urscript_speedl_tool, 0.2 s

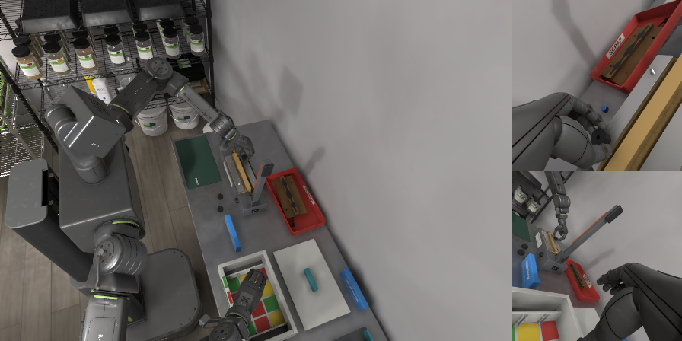R 41 936 267, 17 89 42, 34 -45 83, 81, tips 13 -11 103, 18 89 104, 3 89 105, -11 90 102, -24 88 86. L 21 1044 845, -2 100 0, -100 -2 -6, 16, tips 13 -26 104, 21 -54 105, 5 -55 105, -8 -34 48, -18 -34 43. Base. Camera 1978, 5 80 59, 100 -7 0

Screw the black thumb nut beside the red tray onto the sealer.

speedl(in_tool([-0.002, -0.001, 0.000, 0.00, 0.00, 0.00]), a=5) # right
rq_move(0) # right
set_thumb([0.000, 0.000, 0.000]) # right
set_index([0.000, 0.000, 0.000]) # right
set_middle([0.000, 0.000, 0.000]) # right
set_ring([0.000, 0.000, 0.000]) # right
set_little([0.000, 0.000, 0.000]) # right
speedl(in_tool([-0.006, -0.001, 0.001, 0.01, -0.03, 1.20]), a=5) # left
rq_move(252) # left
set_thumb([0.000, 0.000, 0.000]) # left
set_index([-0.001, 0.006, 0.000]) # left
set_middle([0.000, 0.000, 0.000]) # left
set_ring([0.001, -0.008, -0.009]) # left
set_little([-0.001, -0.005, 0.001]) # left
set_base([0.000, 0.000, 0.00])
